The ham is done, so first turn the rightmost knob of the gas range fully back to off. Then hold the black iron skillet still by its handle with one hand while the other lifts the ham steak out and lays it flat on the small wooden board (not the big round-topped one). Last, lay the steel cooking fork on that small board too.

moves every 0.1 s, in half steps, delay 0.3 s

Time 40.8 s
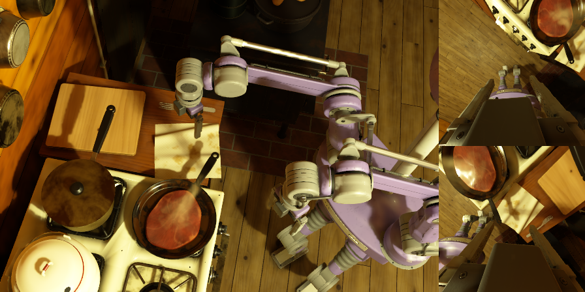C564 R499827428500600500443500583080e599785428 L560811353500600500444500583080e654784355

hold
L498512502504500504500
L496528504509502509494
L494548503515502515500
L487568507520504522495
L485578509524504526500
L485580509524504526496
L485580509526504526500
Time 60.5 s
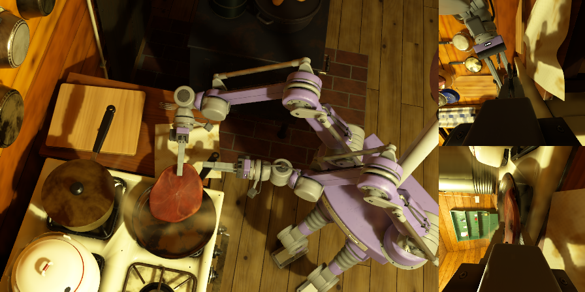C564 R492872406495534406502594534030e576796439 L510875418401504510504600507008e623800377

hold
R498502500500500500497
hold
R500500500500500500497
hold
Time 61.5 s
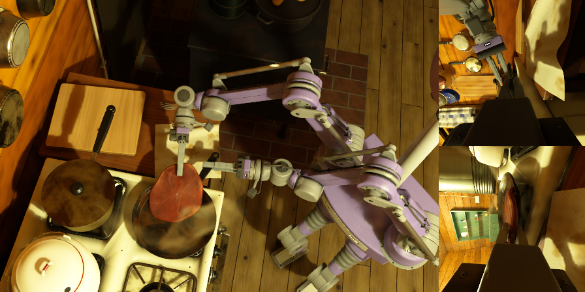C564 R492872406495534406502594534016e576796439 L510875418401504510504600507008e623800377

hold
R498500500502500500497
hold
R500502500500500500500
hold
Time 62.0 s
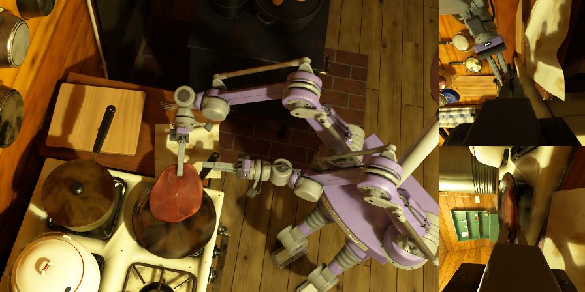C564 R492872406495534406502594534014e576796439 L510875418401504510504600507008e623800377

hold
hold
R498478496502500500500
R499456490506500499500
R499440488506500499500
R499432488506500501497
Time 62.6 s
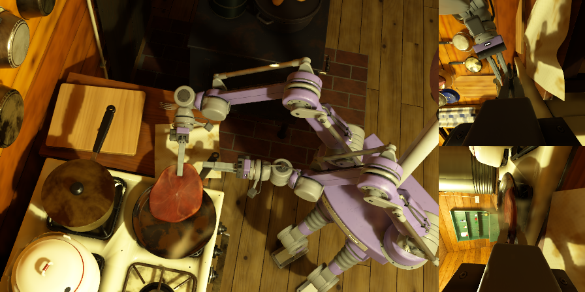C564 R492871406495534406502594534013e577796438 L510875418401504510504600507008e623800377

R499428492506500501500
R498424496504500500500
R498414502502502500500
R497406508
R488404517498506500500
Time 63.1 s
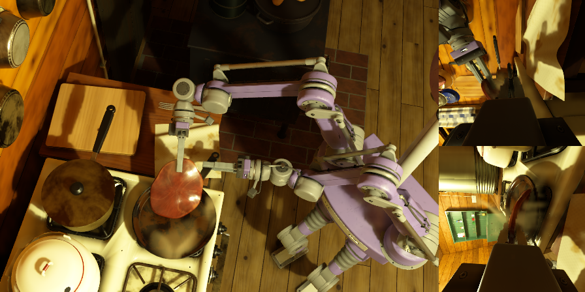C564 R492854403495540409502591540013e588789434 L510875418401504509504600507008e623800377

R477408530496512502497
R460418546489520505500
R442428559485528507500
R434440566483534506500
R433446568483536506500
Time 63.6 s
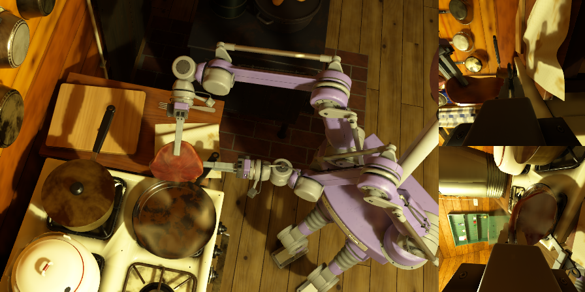C564 R489829409488540409504591540012e593787435 L510875418401504509504600507008e623800377

R433448568483534506500
R431450568483534506500
R425452567483536506500
R419454569485536507500
R411460568487534505500
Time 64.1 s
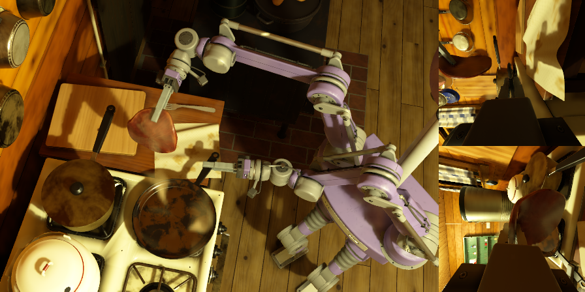C564 R471813427459526413509596525012e591788439 L510875418401504510504600507008e623800377

R404468565489532505500
R398480559494530503500
R395490552496528502500
R393504546498524500500
R394518540502522498500
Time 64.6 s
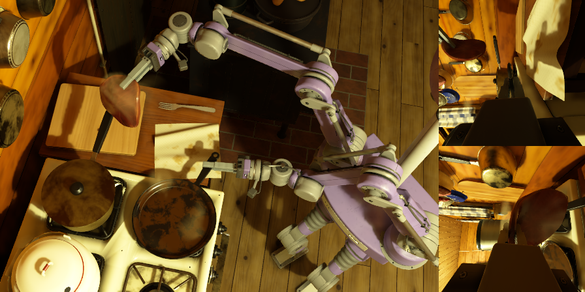C564 R447803445432515428510599511012e581794445 L510875418401504510504600507008e623800377

R407540527504518496500
R424560515507514493500
R445574503509510489500
R462584494509506487500
R475588490509502487500
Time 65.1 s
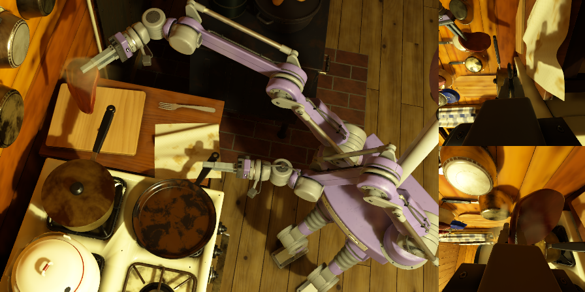C564 R420808456420518443515598510012e563810453 L510875418401504509504600507008e623800377

R481590488509500485500
R485584487509500485500
R487572489509502489500
R493548493507500493500
R496526496503500494500
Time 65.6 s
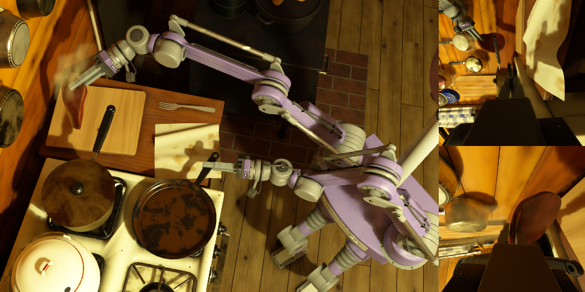C564 R411832454422534448529594518012e557818452 L510875418401504509504600507008e623800377

R498510500
hold
hold
hold
hold
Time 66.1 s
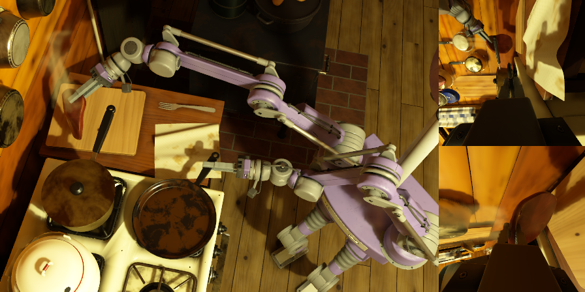C564 R409842453424541450534591522012e555820452 L510875418401504509504600507008e623800377

R502496500
hold
hold
hold
hold
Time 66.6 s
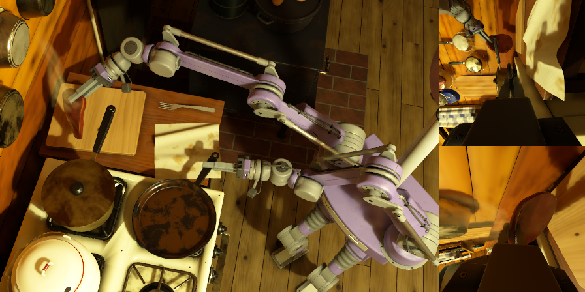C564 R409841453424541450534591522012e556820452 L510875418401504509504600507008e623800377

hold
hold
R496520498502500498500
R494542497
R504554502502500496500
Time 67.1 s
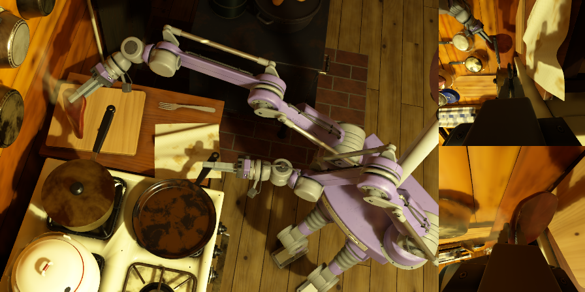C564 R409841453424541450534591522012e556820452 L510875418401504509504600507008e623800377

R519554512504500496500
R532548521502500496500
R540544526502500496500
R542544528502500496500
R542544528502500496500
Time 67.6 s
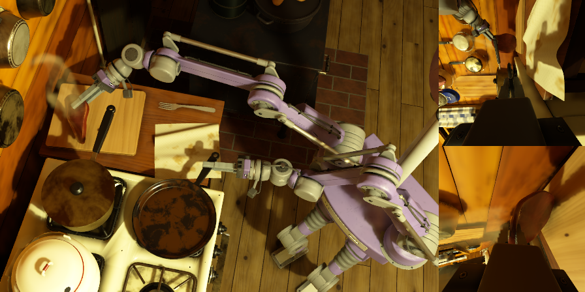C564 R411853454425544451537590524012e557817451 L510875418401504509504600507008e623800377

R540544528502500496500
R538544526502500496500
R536546523502498496500
R534544523502498496500
R530538521
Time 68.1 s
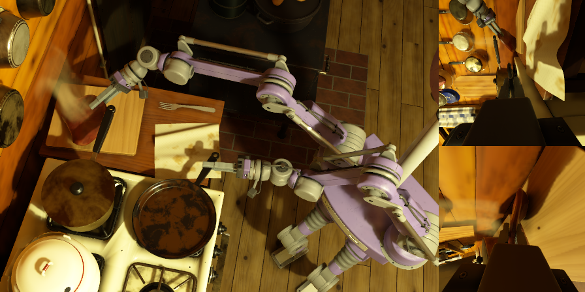C564 R423865462426547452540588526012e562811452 L510875418401504509504600507008e623800377

R525534516500500498500
R521532514
R519532514502500498500
R517528512
R513524509500500500515
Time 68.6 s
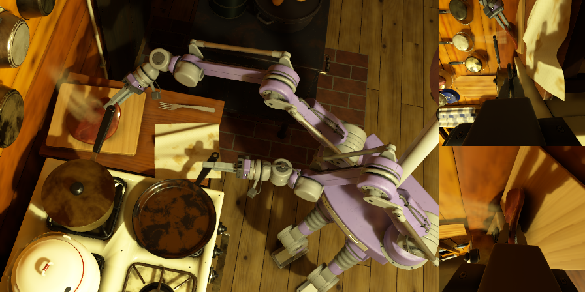C564 R431876467427549452541587527012e563811454 L510875418401504510504600507008e623800377

R507514507
R504504502
hold
hold
hold
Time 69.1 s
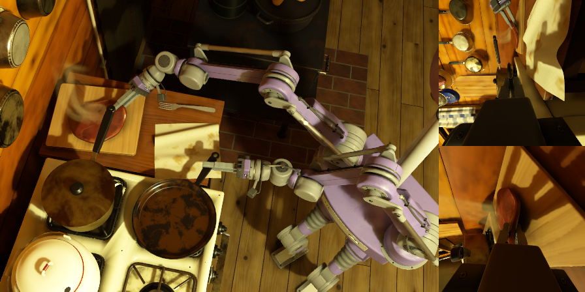C564 R435882470427549452541587527027e563811455 L510875418401504510504600507008e623800377

hold
hold
R498502500
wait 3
L500500500500500500500
hold
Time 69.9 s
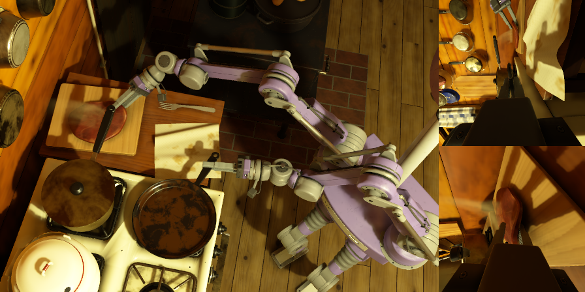C564 R435882470427550452541587527027e563811455 L510875418401504510505600507008e623800377

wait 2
R517496510 L500500500500500500534
R536492521
R545490530
R547486533502502496500 L502500500
R547476533505504490500 L520500498
R547464533509508485500 L541500496
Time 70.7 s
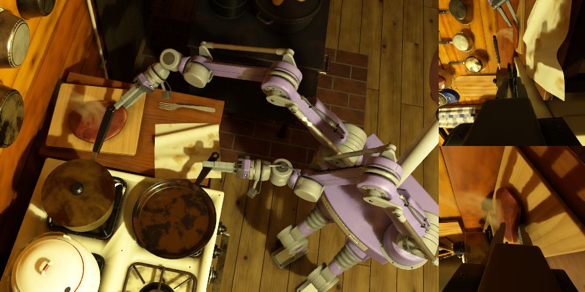C564 R441881474427550452541587527027e566808456 L510875418401504510505600507031e623800377

R554458529518506482500 L555500495500500502500
R560458524524502480500 L559498493
R561472516530496485500 L557494491
R560486506533488491500 L555488487
R556496499532482497500 L554478481
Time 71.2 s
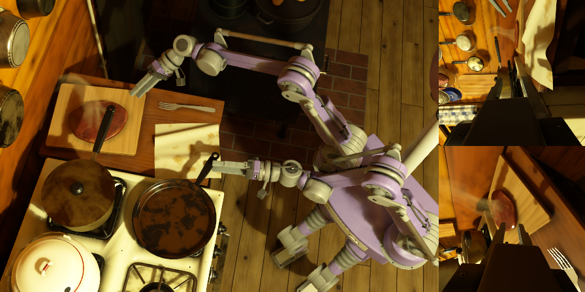C564 R455872482433565463554576536027e578797452 L521875417400503510504600507042e626798377

R555502497530478499503 L551468475
R553506497530478499500 L547462470
R553506497530478499500 L541460470
R553506495530478499500 L532468477
R551506497530478499500 L519480486
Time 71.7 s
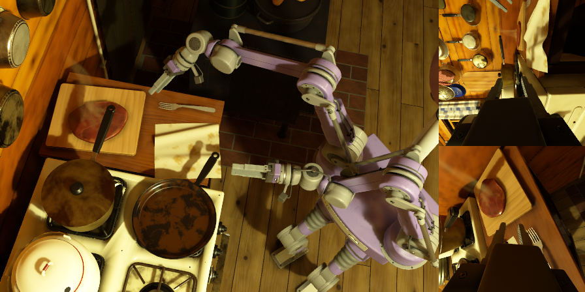C564 R471870482441577474548559565030e589789444 L536868411401503510504600507042e637790371

R551506497528478499500 L509490495
R551506497528478499500 L502498498
R551504497530478499503
R551504497530478499500
R553504497530478499500
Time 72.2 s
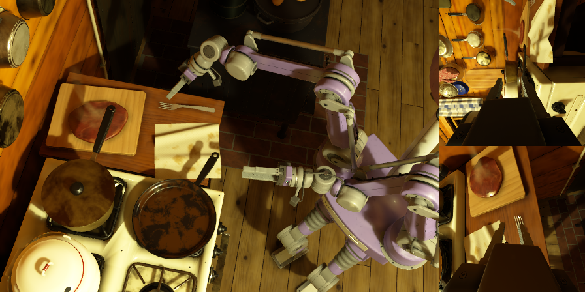C564 R485872481446583485532537587030e600785437 L541863407401503510504600507042e645786366

R551504497530478499500
R549504496528480499500
R545504496526482498500
R532502497518486500500
R516502499510492499500
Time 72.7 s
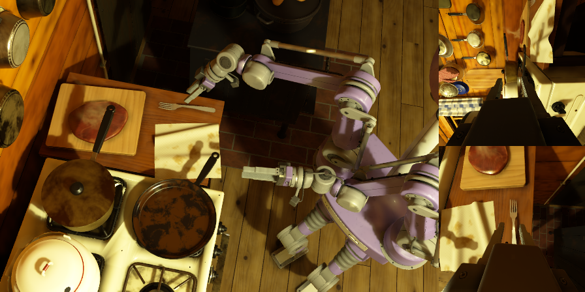C564 R499873480448586498513510599033e612782429 L541863407400503510504600507042e645786366

R506502501
hold
hold
R488518501
R476538502500500500497
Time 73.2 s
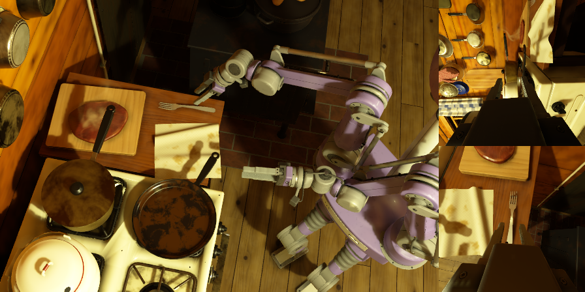C564 R504873480449586503506500600033e616781427 L541863407400503510504600507042e645786366

R468550503
R466554503
R472546501
R480534500
R484526501
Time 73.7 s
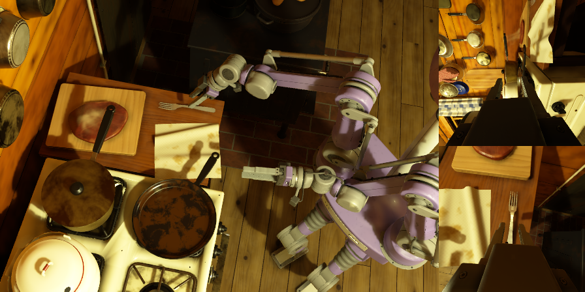C564 R498883480449586503506500600030e607783432 L541863407401503510504600507042e645786366

R488520501
R492512499
R498504500
hold
R500500500500500500470
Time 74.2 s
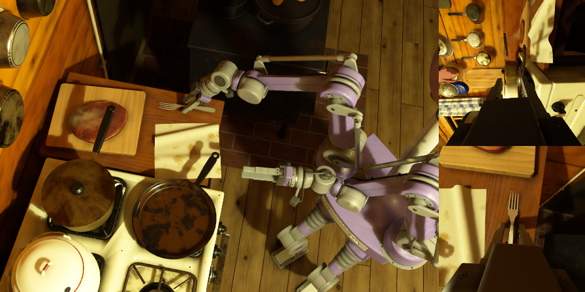C564 R493890480449586503506500600030e600784435 L541863407401503510504600507042e645786366

R500500500
hold
hold
hold
hold
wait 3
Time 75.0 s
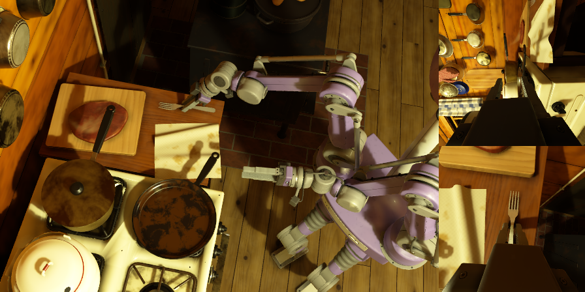C564 R494890480449586503506500600008e600784435 L541863407400503510504600507042e645786366

hold
R496478502
R492456501
R488442501
R478438504
R453448508500502502500
R429464511
